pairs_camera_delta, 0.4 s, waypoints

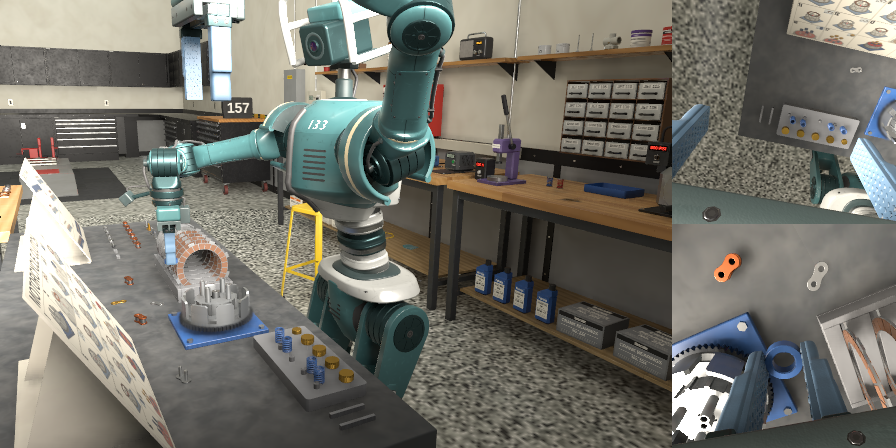R -365 73 1170, -2 97 23, -31 -23 92, 27. L -150 -155 612, -1 97 23, -47 -21 86, 110. Base. Camera 1355, 1 -97 -23

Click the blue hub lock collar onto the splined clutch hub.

R: position x=+91 y=+15 z=-65 rotation rx=-0.3 ry=-9.0 rz=-2.1 grip=-27 | L: position x=+0 y=+0 z=+0 | base forward=+0 left=+0 turn_left=+0.0
